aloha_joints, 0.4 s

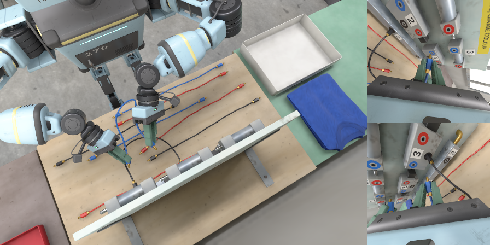R joints 133 46 -115 123 -137 45 -42, 558 -122 1067, 73 37 -58, -25 -64 -73, 15. L joints 132 24 -98 110 -124 62 -41, 559 -16 1145, 73 -35 -59, 28 -64 72, 15. Torso joints 448. Base. Camera 744 -18 1853, -26 17 -95, 47 88 3
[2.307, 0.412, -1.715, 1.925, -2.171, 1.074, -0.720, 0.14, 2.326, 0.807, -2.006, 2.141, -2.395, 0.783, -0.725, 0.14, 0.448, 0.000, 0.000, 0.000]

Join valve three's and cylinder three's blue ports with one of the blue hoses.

[2.241, 0.329, -1.673, 1.755, -2.262, 0.821, -0.835, 0.00, 2.208, 0.792, -1.958, 1.989, -2.524, 0.477, -0.801, 0.00, 0.446, 0.000, 0.000, 0.000]
